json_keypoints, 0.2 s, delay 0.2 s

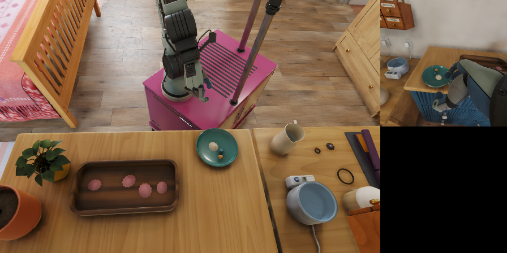R 484 262 132, -29 51 -81, 86 50 0, 24, tips 14 14 91, 13 64 92, 5 36 62, -9 34 55, -18 33 50. Camera 872 475 662, -42 -29 -86, -66 75 7
{"arm": {"points": [518.6, 201.7, 229.4, 464.6, 251.3, 131.8, 502.9, 273.6, 132.0], "thumb": [13.8, 13.5, 90.9], "index": [13.3, 64.4, 91.6], "middle": [5.1, 36.3, 62.4], "ring": [-8.6, 34.0, 55.5], "little": [-18.0, 32.9, 49.9]}}

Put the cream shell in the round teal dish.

{"done": true}
